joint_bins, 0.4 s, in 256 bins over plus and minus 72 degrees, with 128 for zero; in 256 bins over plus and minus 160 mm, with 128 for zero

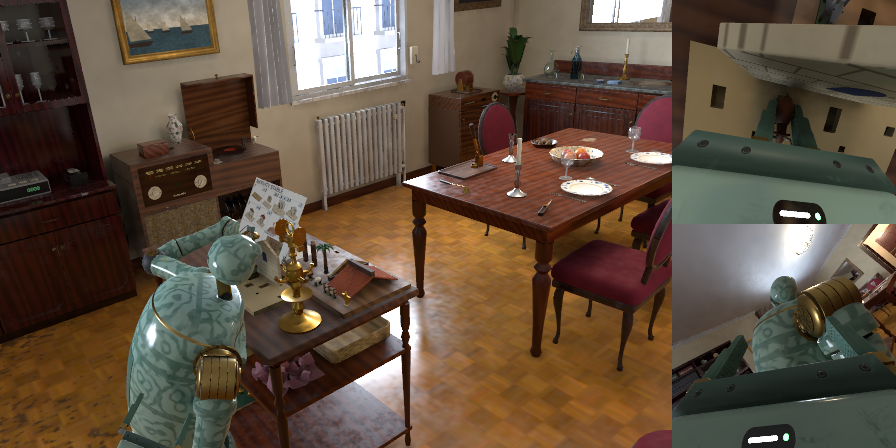R joints 11 5 132 124 -35 129 -9, 47 -318 951, 48 72 51, 84 -20 -51, 110. L joints 112 139 -77 119 -112 93 -19, 283 618 822, 33 15 -93, 45 -90 1, 21. Torso joints 77. Base. Camera 294 -1429 1814, 15 91 -38, 98 -19 -7

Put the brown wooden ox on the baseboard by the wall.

128 128 128 128 128 128 128 255 128 128 127 128 128 127 128 0 128 128 128 128
